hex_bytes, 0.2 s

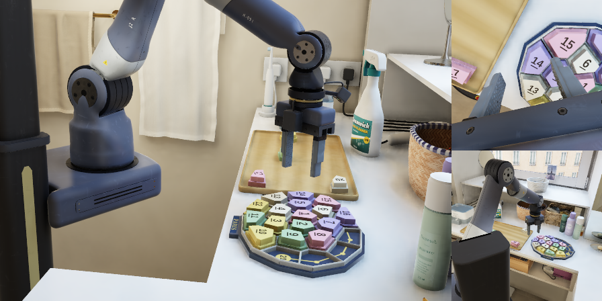R 160 331 998, 1 100 0, 66 -1 -75, 62. Base. Camera 414, 1 29 96, 100 -4 0

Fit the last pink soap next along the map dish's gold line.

82B6218137EB7F49DB6EB800800800
